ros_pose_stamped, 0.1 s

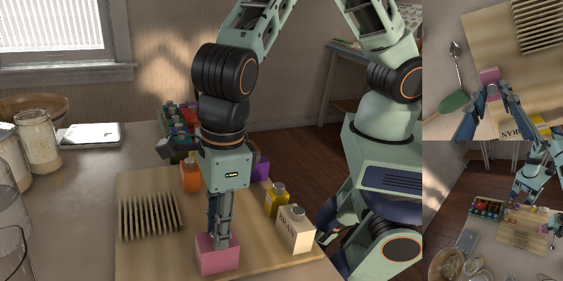R 365 402 95, 0 0 -100, 50 -86 0, 29. Base. Camera 291 762 480, 21 -85 -49, -97 -25 2
pose: {position: {x: 0.3653, y: 0.4023, z: 0.0946}, orientation: {x: -0.966, y: -0.260, z: -0.002, w: 0.001}}
gripper: {position: 0.0287}
base: {forward: 0.0000, left: 0.0000, turn_left: 0.000}

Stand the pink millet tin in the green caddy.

pose: {position: {x: 0.3654, y: 0.4022, z: 0.0950}, orientation: {x: -0.966, y: -0.260, z: -0.003, w: 0.001}}
gripper: {position: 0.0000}
